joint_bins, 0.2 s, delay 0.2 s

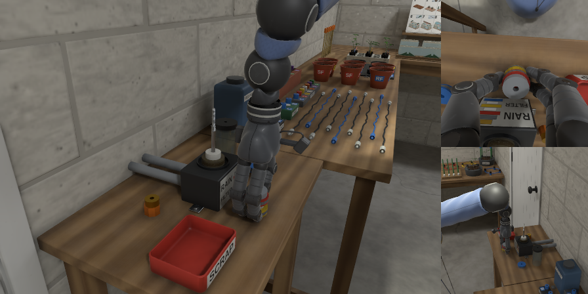R joints 117 16 -114 121 -63 13 88, 590 40 22, 1 0 -100, -27 96 0, 37, tips 0 -30 176, 15 31 178, -15 30 178. Torso joints 516. Camera 272 492 398, 61 -67 -42, -73 -68 2

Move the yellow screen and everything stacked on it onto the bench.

128 128 128 128 128 128 128 79 128 125 128 128 131 128 128 131 128 128
